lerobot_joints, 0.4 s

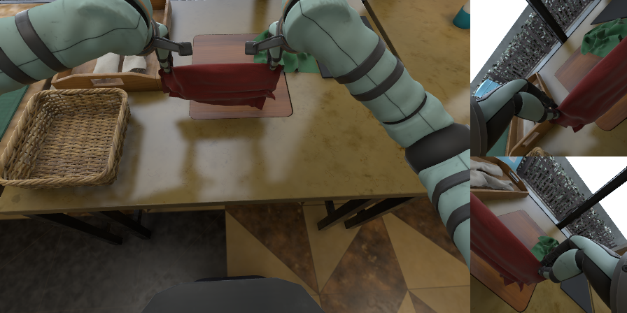R joints 69 36 -32 104 69 -119 92, 619 -110 146, 10 0 -99, 99 0 10, 0, tips 13 30 104, 18 41 105, 4 40 105. L joints 86 52 -58 105 76 -99 100, 620 115 147, 10 0 -100, -100 0 -10, 0, tips 12 -31 106, 18 -42 106, 2 -40 106. Torso joints 143. Base. Head -3 46. Camera 207 -4 483, 48 -4 -88, -5 -100 1
{"right_j1.pos": 69.5, "right_j2.pos": 35.9, "right_j3.pos": -32.2, "right_j4.pos": 103.8, "right_j5.pos": 69.3, "right_j6.pos": -118.8, "right_j7.pos": 91.6, "right_grip.pos": 0, "right_thumb_x.pos": 12.7, "right_thumb_y.pos": 29.8, "right_thumb_z.pos": 104.1, "right_index_x.pos": 18.0, "right_index_y.pos": 40.7, "right_index_z.pos": 104.7, "right_middle_x.pos": 4.2, "right_middle_y.pos": 40.1, "right_middle_z.pos": 105.0, "left_j1.pos": 85.9, "left_j2.pos": 52.2, "left_j3.pos": -58.4, "left_j4.pos": 104.5, "left_j5.pos": 76.1, "left_j6.pos": -98.8, "left_j7.pos": 99.7, "left_grip.pos": 0, "left_thumb_x.pos": 12.4, "left_thumb_y.pos": -30.6, "left_thumb_z.pos": 105.6, "left_index_x.pos": 18.3, "left_index_y.pos": -42.4, "left_index_z.pos": 105.6, "left_middle_x.pos": 2.0, "left_middle_y.pos": -40.3, "left_middle_z.pos": 106.5, "t1.pos": 143.4, "forward.pos": 0.0, "left.pos": 0.0, "turn_left.pos": 0.0, "pan.pos": -3.0, "tilt.pos": 45.9}

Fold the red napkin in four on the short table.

{"right_j1.pos": 69.8, "right_j2.pos": 35.8, "right_j3.pos": -32.1, "right_j4.pos": 103.3, "right_j5.pos": 69.5, "right_j6.pos": -118.8, "right_j7.pos": 91.4, "right_grip.pos": 0, "right_thumb_x.pos": 14.5, "right_thumb_y.pos": 43.2, "right_thumb_z.pos": 99.4, "right_index_x.pos": 16.7, "right_index_y.pos": 32.4, "right_index_z.pos": 100.9, "right_middle_x.pos": 3.8, "right_middle_y.pos": 36.3, "right_middle_z.pos": 102.7, "left_j1.pos": 86.1, "left_j2.pos": 52.1, "left_j3.pos": -58.3, "left_j4.pos": 104.1, "left_j5.pos": 76.3, "left_j6.pos": -98.8, "left_j7.pos": 99.4, "left_grip.pos": 0, "left_thumb_x.pos": 14.1, "left_thumb_y.pos": -50.2, "left_thumb_z.pos": 98.6, "left_index_x.pos": 17.0, "left_index_y.pos": -32.2, "left_index_z.pos": 101.4, "left_middle_x.pos": 4.0, "left_middle_y.pos": -33.2, "left_middle_z.pos": 102.7, "t1.pos": 143.4, "forward.pos": -0.1, "left.pos": 0.0, "turn_left.pos": 0.0, "pan.pos": -2.9, "tilt.pos": 45.9}
